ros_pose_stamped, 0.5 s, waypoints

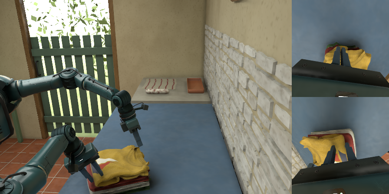R 452 -107 892, 40 14 -91, -90 -14 -41, 31. L 636 44 920, 29 -13 -95, 10 -98 17, 4. Base. Camera 538 -897 1449, 13 94 -32, 99 -16 -4
right_pose: {position: {x: 0.4523, y: -0.1066, z: 0.8920}, orientation: {x: -0.746, y: 0.630, z: -0.108, w: 0.185}}
right_gripper: {position: 0.0310}
left_pose: {position: {x: 0.6363, y: 0.0444, z: 0.9199}, orientation: {x: 0.985, y: 0.063, z: 0.141, w: 0.077}}
left_gripper: {position: 0.0045}
base: {forward: 0.0000, left: 0.0000, turn_left: 0.000}

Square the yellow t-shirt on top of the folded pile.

right_pose: {position: {x: 0.4596, y: -0.1045, z: 0.8892}, orientation: {x: -0.749, y: 0.625, z: -0.112, w: 0.189}}
right_gripper: {position: 0.0150}
left_pose: {position: {x: 0.6362, y: 0.0445, z: 0.9197}, orientation: {x: 0.985, y: 0.066, z: 0.140, w: 0.077}}
left_gripper: {position: 0.0082}
base: {forward: -0.0001, left: -0.0002, turn_left: 0.000}
